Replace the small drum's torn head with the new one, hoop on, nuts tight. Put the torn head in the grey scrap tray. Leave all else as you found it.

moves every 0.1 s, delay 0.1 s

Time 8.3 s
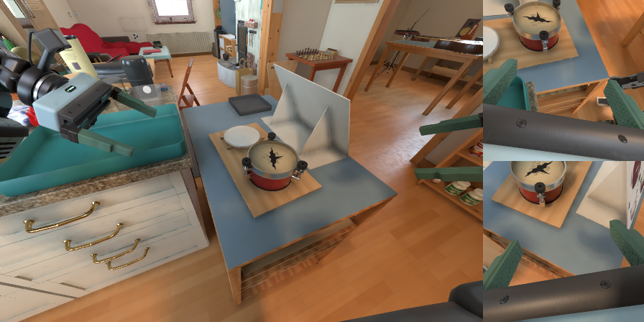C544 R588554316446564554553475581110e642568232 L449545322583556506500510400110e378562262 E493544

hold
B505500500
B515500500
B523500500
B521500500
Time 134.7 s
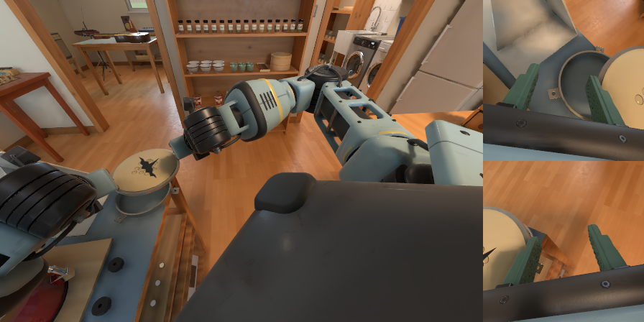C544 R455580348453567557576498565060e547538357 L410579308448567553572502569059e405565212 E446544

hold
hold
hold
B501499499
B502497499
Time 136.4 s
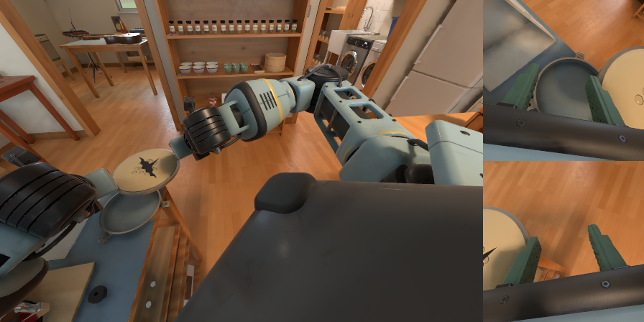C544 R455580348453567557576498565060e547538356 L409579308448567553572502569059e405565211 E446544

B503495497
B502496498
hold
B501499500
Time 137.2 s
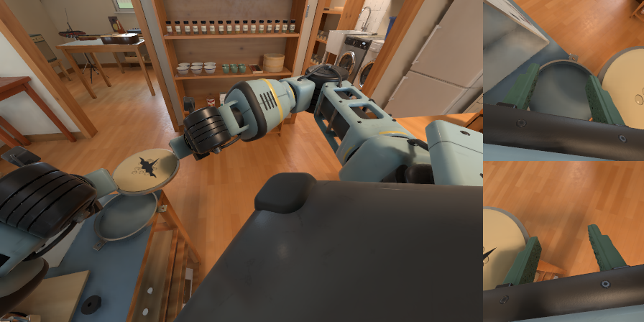C544 R455580348453567557576498565060e547538357 L410579308448567553572501569059e405565212 E446544

B504494497
B504494497
B505493497
B505492496
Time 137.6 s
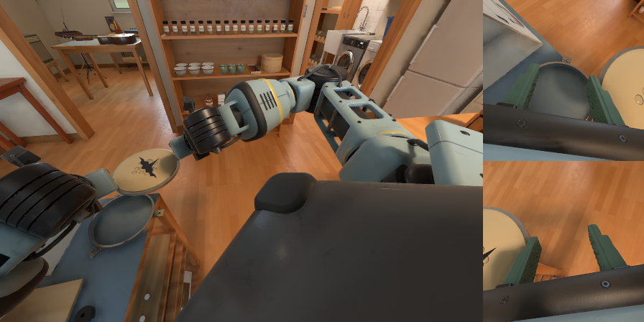C544 R455580348453567557576498565060e547538356 L410579308448567553572502569059e405564212 E446544

B505492496
B506492496
B506492496
B505492496
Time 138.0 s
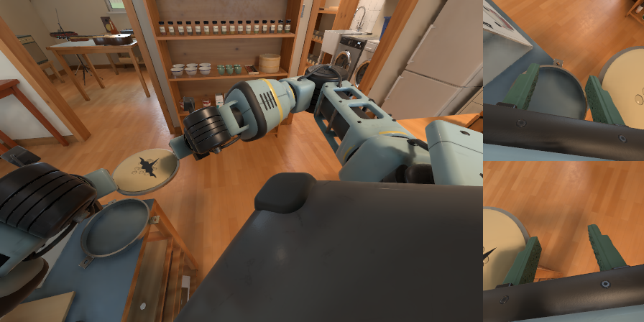C544 R455580348453567557576498565060e547538356 L410579308448567553572502569059e405565211 E446544

B504492496
B504493496
B504494497
B504495498
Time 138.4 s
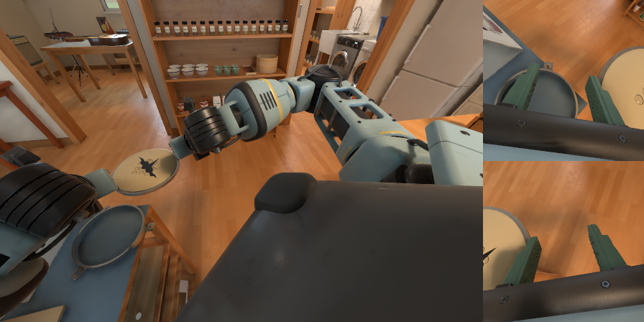C544 R455580348453567557576498565060e547538356 L409579308448567553572502569059e405565212 E446544

B503497498
B501498499
hold
B500499500
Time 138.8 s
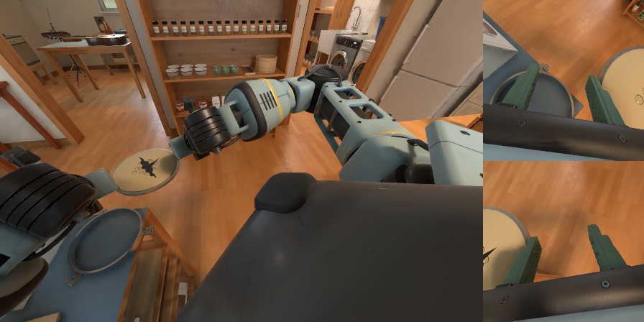C544 R455580348453567557576498565060e547538357 L410579308448567553572502569059e405564212 E446544

B501498499
B503497498
B503496497
B504494497
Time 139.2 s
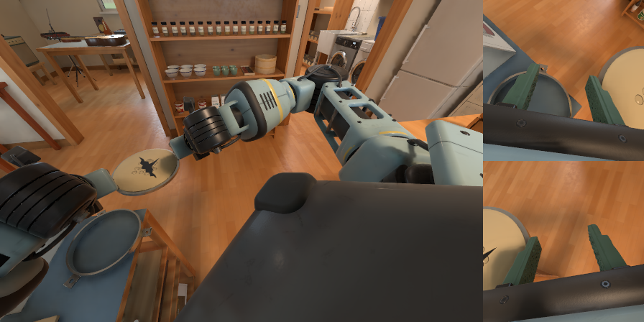C544 R455580348453567557576498565060e547538357 L410579308448567553572502569059e405565212 E446544

B504493497
B505493497
B505492496
B505492496
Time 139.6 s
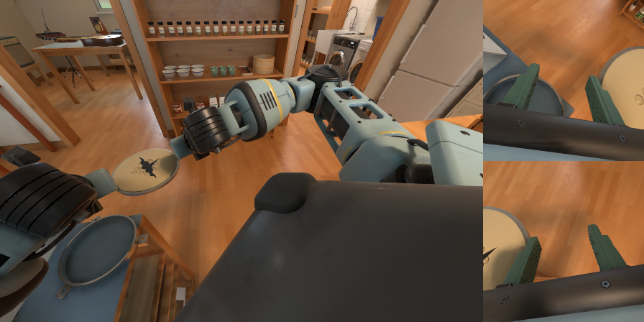C544 R455580348453567557576498565060e547538357 L410579308448567553572501569059e405565212 E446544

B506492496
B506492496
B505492496
B504492496
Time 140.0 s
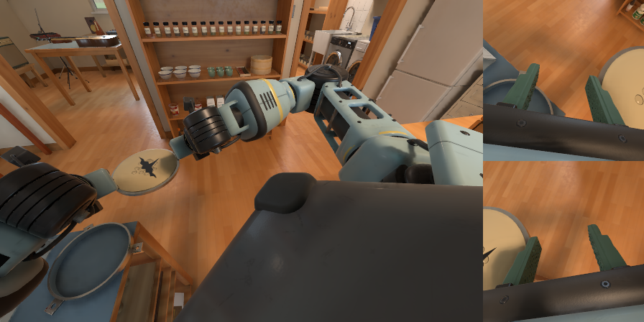C544 R455580348453567557576498565060e547538356 L410579308448567553572502569059e405564211 E446544

B504493496
B504495497
B503496498
B502497498
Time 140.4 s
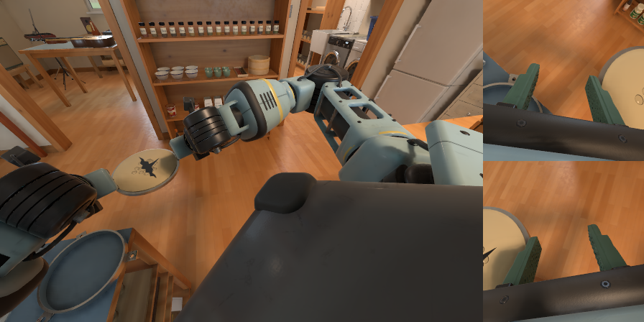C544 R455580348453567557576498565060e547538356 L410579308448567553572502569059e405564212 E446544

B502498499
hold
B500499500
B501498499
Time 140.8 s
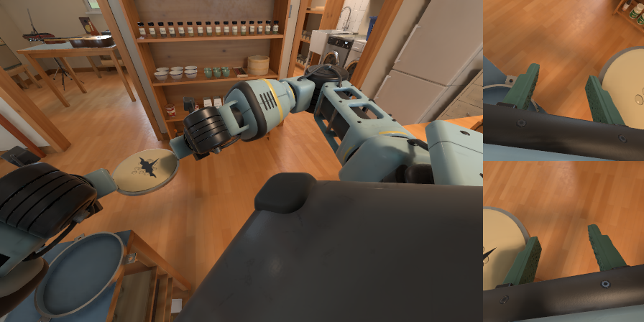C544 R455580348453567557576498565060e547538357 L410579308448567553572502569059e405564212 E446544

B502496498
B503495497
B504494497
B505494497
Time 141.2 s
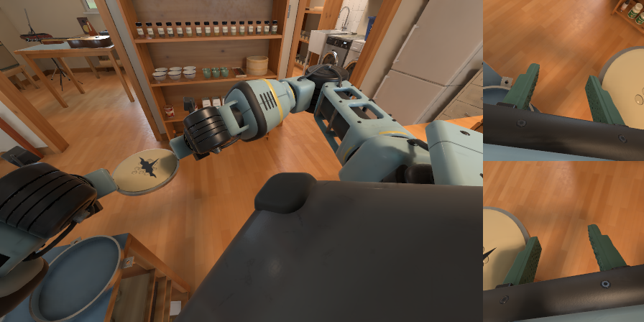C544 R455580348453567557576498565060e547538356 L410579308448567553572502569059e405564211 E446544

B505493497
B505492496
B505492496
B505492496
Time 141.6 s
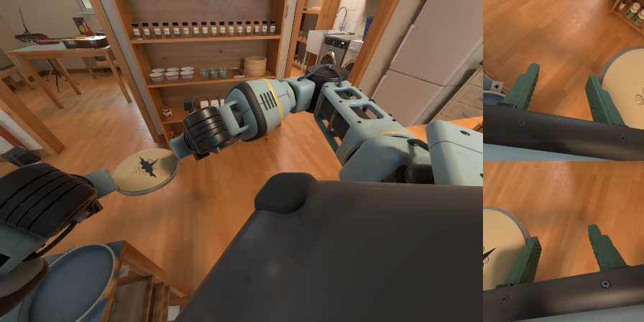C544 R455580348453567557576498565060e547538356 L410579308448567553572502569059e405565211 E446544

B505492496
B505492496
B505492496
B505493496
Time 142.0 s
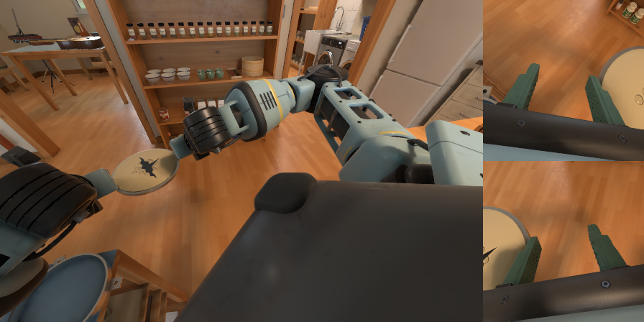C544 R455580348453567557576498565060e547538356 L410579308448567553572502569059e405565211 E446544

B504494497
B503496498
B502497499
hold
